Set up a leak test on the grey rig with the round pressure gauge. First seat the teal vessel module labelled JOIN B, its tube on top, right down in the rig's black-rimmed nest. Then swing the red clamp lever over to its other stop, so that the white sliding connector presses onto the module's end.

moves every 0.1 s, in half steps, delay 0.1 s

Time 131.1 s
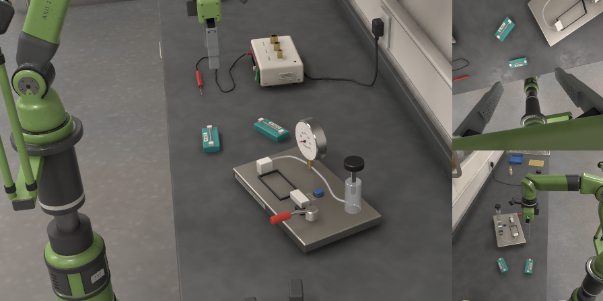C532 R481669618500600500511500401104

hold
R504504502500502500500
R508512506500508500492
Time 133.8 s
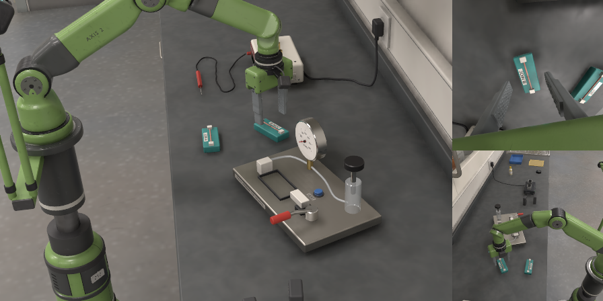C532 R512723638500600500420500439064

R500518500
R500534500
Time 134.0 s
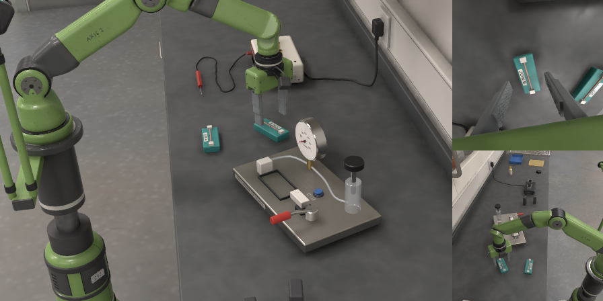C532 R512725638500600500420500439064

R500542500
R500538500
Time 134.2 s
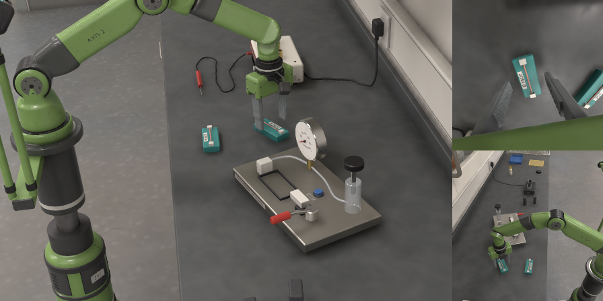C532 R512729638500600500420500439064

R500526500
hold
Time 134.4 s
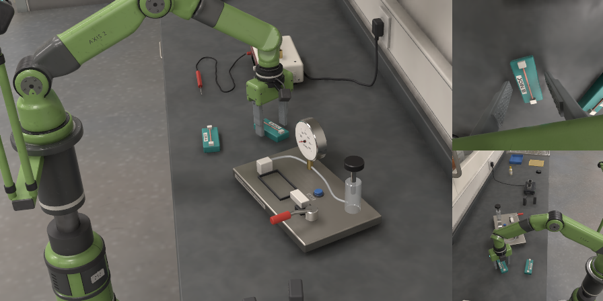C532 R512732638500600500420500439064

R500504500
hold
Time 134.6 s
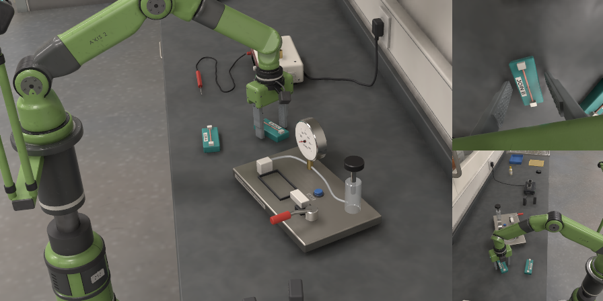C532 R512733638500600500420500439064

R500500500500500500460
R500498500500500500460
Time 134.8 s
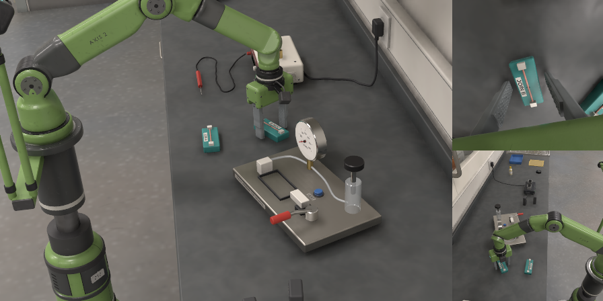C532 R512733638500600500420500439063

R500498500500500500460
R500500500500500500460
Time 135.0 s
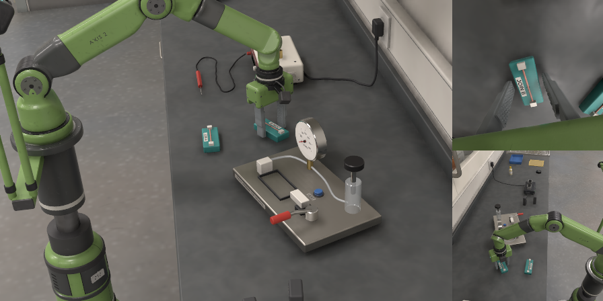C532 R512733638500600500420500439041

R500500500500500500460
hold
